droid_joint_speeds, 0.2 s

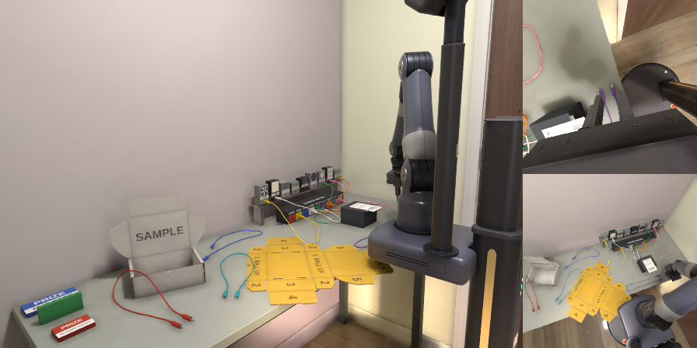R joints 51 25 121 -16 25 55, 242 -270 113, 1 -20 -98, -100 3 -1, 25. Torso joints 530. Base. Camera -407 1175 549, 70 -69 -20, -70 -71 -4

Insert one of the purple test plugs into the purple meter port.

[0.00, 0.01, -0.01, 0.01, 0.00, -0.01, 0.77, 0.000, 0.000, 0.056, 0.00]
